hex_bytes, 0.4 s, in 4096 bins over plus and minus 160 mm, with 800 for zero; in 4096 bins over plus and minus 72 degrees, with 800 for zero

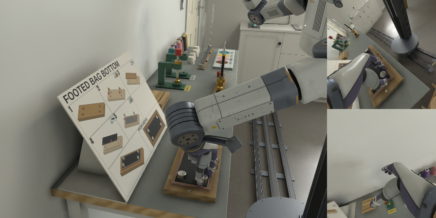R 118 56 1393, -53 57 -62, -71 11 70, 96, tips 15 -12 123, 21 106 124, 4 106 125, -13 107 122, -28 104 102. L 110 473 597, 0 100 0, -49 0 -87, 29, tips 16 -25 125, 24 -68 125, 6 -70 125, -10 -41 61, -21 -39 56. Base. Camera 515, 1 43 90, 100 -2 0

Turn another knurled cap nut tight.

8008008008008008000008008008008008008008008008008008008008008008007DF80D7628008007D6B887F67F28008008008008008008008007F6815800807819800800800
